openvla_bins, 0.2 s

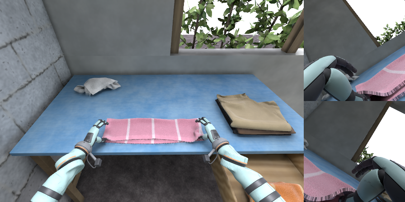R 218 130 684, -34 7 94, 0 -100 7, 54, tips 12 6 105, 18 73 105, 3 73 105. L -213 139 673, 34 6 94, 1 100 -7, 54, tips 12 -5 104, 18 -72 105, 4 -73 105. Base. Head 0 32. Camera 1377, 0 -78 -63

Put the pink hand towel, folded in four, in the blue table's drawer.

133 130 125 128 128 128 172 128 128 128 128 128 128 128 128 128 124 130 125 128 128 128 172 128 128 128 128 128 128 128 128 128 128 128 128 128 128
